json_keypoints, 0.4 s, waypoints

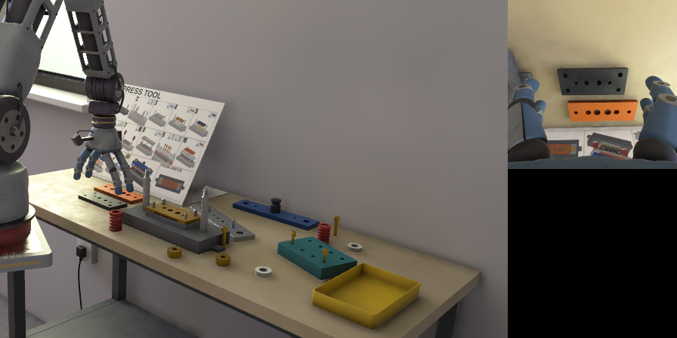R 591 340 853, -1 -1 -100, -41 91 -1, 126, tips 18 -84 141, 18 84 141, -18 84 141, -18 -84 141. Camera 214 -1160 1308, 46 85 -25, 89 -46 8
{"arm": {"points": [591.3, 341.4, 972.8, 620.3, 273.6, 853.3, 561.0, 407.1, 852.4], "thumb": [18.5, -84.3, 140.7], "index": [18.4, 84.0, 140.6], "middle": [-18.4, 84.2, 140.6], "ring": [-18.4, -83.7, 140.7]}}

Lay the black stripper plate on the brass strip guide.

{"arm": {"points": [590.4, 341.8, 955.8, 619.7, 274.9, 835.8, 560.4, 408.4, 835.9], "thumb": [18.5, -84.2, 140.8], "index": [18.4, 84.0, 140.5], "middle": [-18.4, 84.7, 140.2], "ring": [-18.4, -83.7, 140.6]}}
